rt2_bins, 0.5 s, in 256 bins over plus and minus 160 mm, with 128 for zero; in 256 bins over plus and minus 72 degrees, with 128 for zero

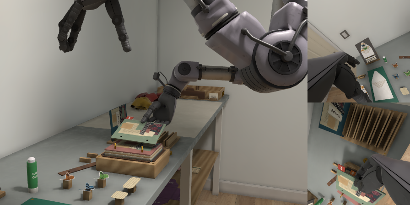R 464 -257 123, 60 73 -33, 1 -42 -91, 0, tips 16 39 123, 21 52 125, 5 52 124, -11 50 121, -29 49 109. L 527 210 393, 0 -1 -100, -100 0 0, 96, tips 15 12 123, 26 -105 124, 5 -106 125, -16 -106 122, -40 -102 103. Base. Camera 387 899 407, 4 -98 -18, -100 -4 1

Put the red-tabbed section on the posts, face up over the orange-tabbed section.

0 135 152 127 135 129 128 255 128 128 128 128 128 128 128 128 128 128 128 128 128 128 128 128 128 128 128 128 128 0 128 128 128 128 128 128 128 128 128 128 128 128 128 128 128 128 128 128
